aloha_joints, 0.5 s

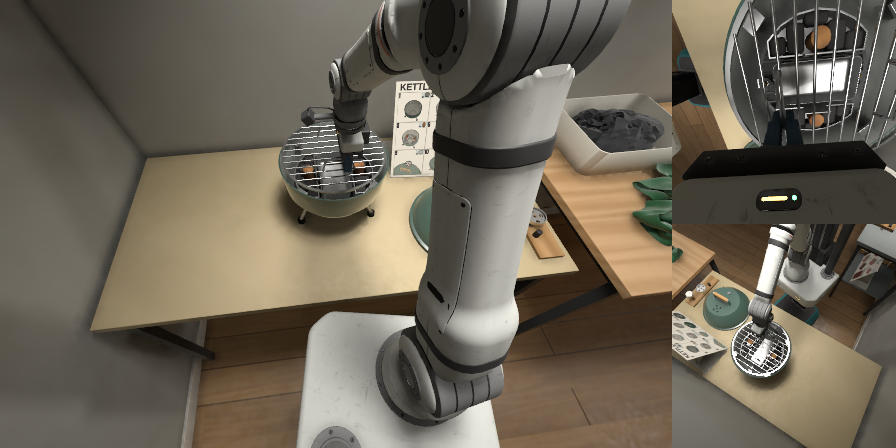R joints -20 19 111 0 49 -81, 507 159 972, 1 0 -100, 98 19 1, 6. Torso joints 472. Camera -7 155 1490, 54 3 -84, 6 -100 0
[-0.341, 0.334, 1.945, -0.002, 0.855, -1.419, 0.05, 0.472]

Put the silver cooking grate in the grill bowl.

[-0.337, 0.365, 1.981, 0.012, 0.775, -1.423, 0.00, 0.472]
